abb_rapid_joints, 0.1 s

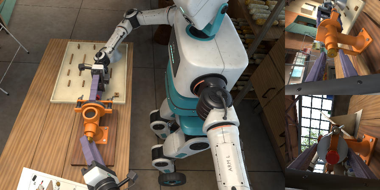R joints 63 31 -87 94 -5 26 -21, 444 134 159, 2 100 0, 0 0 -100, 88. L joints 86 92 -109 102 -2 50 3, 447 290 159, 44 -87 -21, -43 1 -90, 38. Torso joints 355. Base. Camera 305 578 835, -6 -59 -80, -100 2 6
T_ROB_R: MoveAbsJ [63.1,30.8,-87.1,94.1,-4.9,25.8,-20.9], vmax, fine, tool0;
T_ROB_R: g_MoveTo 88.1;
T_ROB_L: MoveAbsJ [85.6,91.7,-108.8,102.4,-2.4,49.9,3.2], vmax, fine, tool0;
T_ROB_L: g_MoveTo 38.2;
Set_torso [355.2];
Set_base [0.0,0.0,0.0];

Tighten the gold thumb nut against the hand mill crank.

T_ROB_R: MoveAbsJ [63.2,30.8,-87.2,94.1,-4.9,25.9,-20.8], vmax, fine, tool0;
T_ROB_R: g_MoveTo 78.1;
T_ROB_L: MoveAbsJ [86.8,90.1,-104.1,100.8,-15.0,53.3,30.5], vmax, fine, tool0;
